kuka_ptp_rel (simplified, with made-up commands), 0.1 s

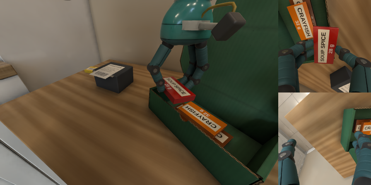R joints 89 58 -71 127 90 -85 12, 351 -111 144, 1 4 -100, 23 97 4, 126, tips 0 -75 146, 12 74 147, -12 74 146. L joints 72 58 -57 123 83 -96 49, 374 160 114, -1 0 -100, -88 48 1, 44, tips 0 31 145, 12 -30 146, -12 -30 146. Torso joints 471. Base. Head 46 35. Camera 169 63 239, 57 59 -57, 72 -70 0

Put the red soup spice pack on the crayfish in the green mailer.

L: PTP_REL {A1 1.40, A2 -3.60, A3 -0.64, A4 -3.83, A5 -0.80, A6 -0.46, A7 3.21}
L: GRIP(29.5)
